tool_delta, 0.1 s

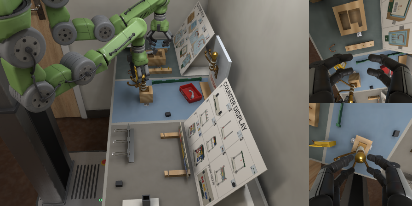R -69 740 960, 0 100 0, 44 0 -90, 31, tips 19 -24 147, 18 24 146, -18 24 147, -18 -23 147. L 28 706 1196, 0 100 0, 99 0 -16, 32, tips 18 24 130, 18 -24 130, -18 -24 131, -18 24 130. Base. Camera 887, 0 69 73, 100 0 0

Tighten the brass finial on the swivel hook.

R501507500500500458501t500500500i500500500m500500500r500500500 L500500500500500500499t500500500i500500500m500500500r500500500 B500500500
